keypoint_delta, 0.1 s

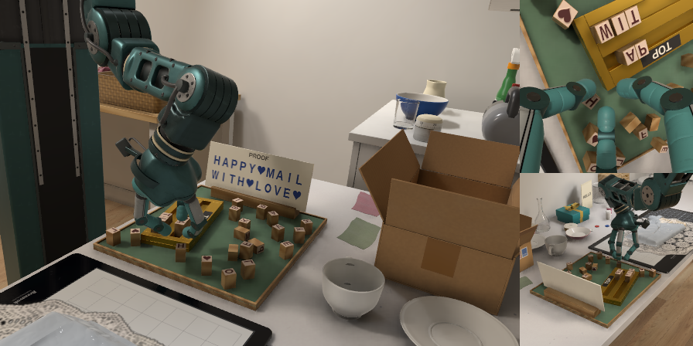R -108 332 632, 7 91 42, 91 -24 35, 24, tips 0 -20 152, 18 10 153, -18 10 152. Base. Camera 399, 3 35 94, 100 -8 0

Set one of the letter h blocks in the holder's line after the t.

R499504493505494514498497505t500499500i501501500m500500500 B500500500
